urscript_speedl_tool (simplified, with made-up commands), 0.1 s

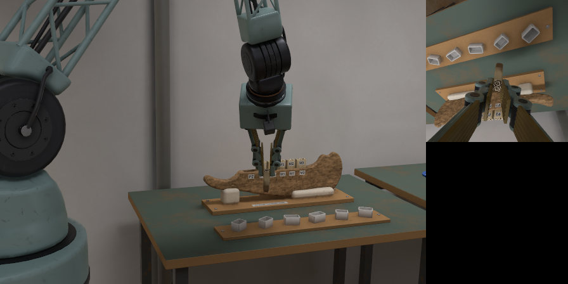R 141 347 1376, 8 84 54, -99 0 14, 15. Base. Camera 516, 0 20 98, 100 -1 0

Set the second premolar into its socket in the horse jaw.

speedl(in_tool([-0.063, 0.008, 0.011, -0.37, -0.01, -0.55]), a=5)
rq_move(255)
set_base([0.000, 0.000, 0.00])
